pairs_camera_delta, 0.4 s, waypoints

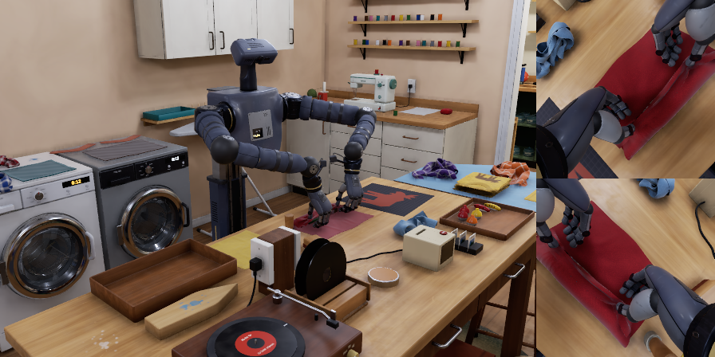R 172 149 1870, -31 70 64, 79 56 -23, 17, tips 15 31 124, 21 63 126, 4 63 125, -12 64 122, -28 65 109. L 283 108 1986, -39 73 57, -41 -69 60, 17, tips 15 -31 124, 21 -63 125, 4 -63 125, -13 -63 122, -28 -65 109. Base. Camera 734, -2 -95 -30

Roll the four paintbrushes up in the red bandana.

R: position x=+28 y=-28 z=-43 rotation rx=-9.8 ry=+3.0 rz=-9.2 grip=-1 thumb thumb_x=+0 thumb_y=+0 thumb_z=+0 index index_x=+0 index_y=+0 index_z=+0 middle middle_x=+0 middle_y=+0 middle_z=+0 ring ring_x=+0 ring_y=-1 ring_z=+0 little little_x=+0 little_y=+0 little_z=+0 | L: position x=+35 y=-25 z=-42 rotation rx=-9.5 ry=+2.9 rz=-9.9 grip=-1 thumb thumb_x=+0 thumb_y=+0 thumb_z=+0 index index_x=+0 index_y=+0 index_z=+0 middle middle_x=+0 middle_y=+0 middle_z=+0 ring ring_x=+0 ring_y=+1 ring_z=+0 little little_x=+0 little_y=+0 little_z=+0 | base forward=+0 left=+0 turn_left=+0.0
